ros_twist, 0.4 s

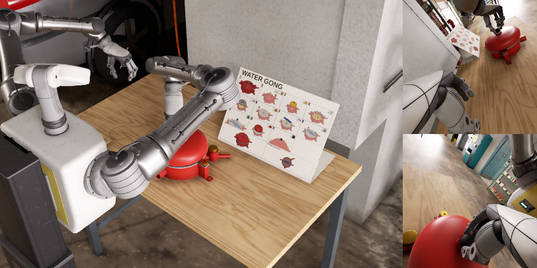R 508 -15 154, 0 0 -100, -76 -65 0, 22, tips 15 31 134, 25 69 135, 7 70 135, -11 44 70. L 608 402 177, 0 0 -100, -49 87 0, 49, tips 13 -18 134, 25 -84 135, 7 -83 135, -11 -43 71. Base. Camera -487 -1056 1273, 57 54 -62, 66 -75 -3

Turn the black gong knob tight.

right_twist: {linear: {x: 0.003, y: -0.001, z: -0.002}, angular: {x: -0.01, y: 0.00, z: -1.21}}
right_gripper: {position: 0.007}
right_thumb: {thumb_x: 0.002, thumb_y: 0.008, thumb_z: -0.003}
right_index: {index_x: 0.001, index_y: -0.008, index_z: 0.000}
right_middle: {middle_x: 0.000, middle_y: -0.004, middle_z: -0.002}
right_ring: {ring_x: 0.000, ring_y: 0.000, ring_z: -0.009}
left_twist: {linear: {x: 0.000, y: 0.000, z: 0.000}, angular: {x: 0.00, y: 0.00, z: 0.00}}
left_gripper: {position: 0.049}
left_thumb: {thumb_x: 0.000, thumb_y: 0.000, thumb_z: 0.000}
left_index: {index_x: 0.000, index_y: 0.000, index_z: 0.000}
left_middle: {middle_x: 0.000, middle_y: 0.000, middle_z: 0.000}
left_ring: {ring_x: 0.000, ring_y: 0.000, ring_z: 0.000}
cmd_vel: {linear: {x: 0.000, y: 0.000}, angular: {z: 0.000}}
